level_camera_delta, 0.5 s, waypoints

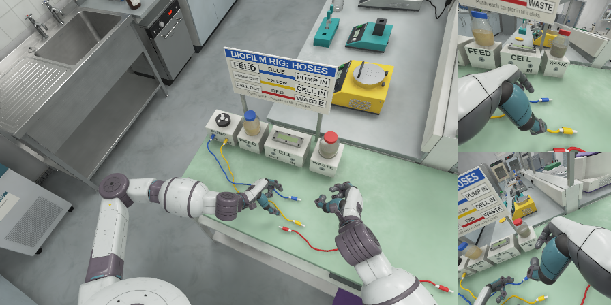R 162 905 375, -51 66 55, 81 14 57, 12, tips 24 35 133, 26 81 135, 9 54 93. L 4 1092 443, 64 75 -15, -23 0 -97, 57, tips 22 -2 153, 22 -105 154, 9 -55 93. Base. Camera 1153, -15 83 53, 98 18 0

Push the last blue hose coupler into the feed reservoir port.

R501501500500500501501t500499500i499501500m500500499 L500528498500500500471t502480481i504520481m500500500 B499499500
